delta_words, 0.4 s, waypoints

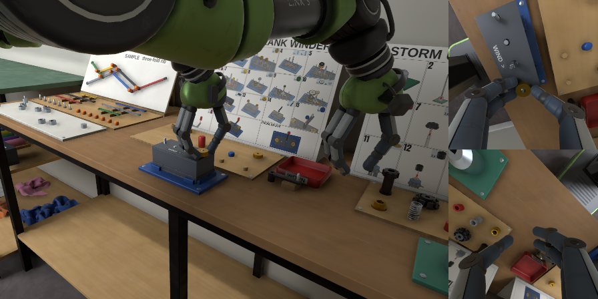R 223 193 453, 0 100 0, -99 0 -15, 31, tips 0 -25 145, 12 23 146, -12 23 146. L -33 228 571, -1 100 0, 86 1 51, 20, tips 0 20 145, 12 -18 146, -12 -17 146. Base. Camera 302, 2 37 93, 100 -5 0

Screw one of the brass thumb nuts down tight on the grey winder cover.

R right 0t500500500i500500500m500500500 L left 1 up 1 away 1 ccw 54 open 1t500499500i500500500 B500500500
